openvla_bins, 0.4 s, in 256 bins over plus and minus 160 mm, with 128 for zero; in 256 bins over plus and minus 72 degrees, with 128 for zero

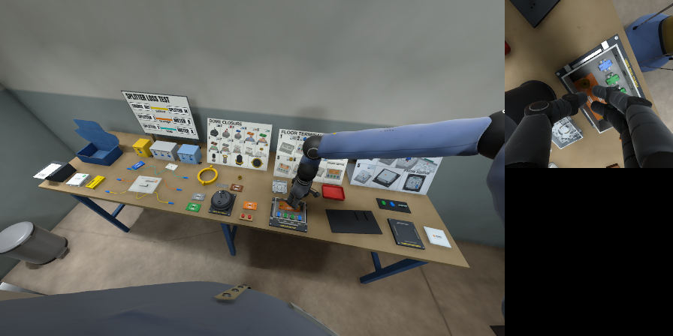R 225 176 868, 1 67 74, -71 53 -47, 5, tips 0 -14 174, 15 14 176, -15 14 176. Base. Camera 849, 0 -67 -74

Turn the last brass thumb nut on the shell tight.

141 139 137 128 131 131 10 128 127 130 128 129 129 128 129 129 128 128 128
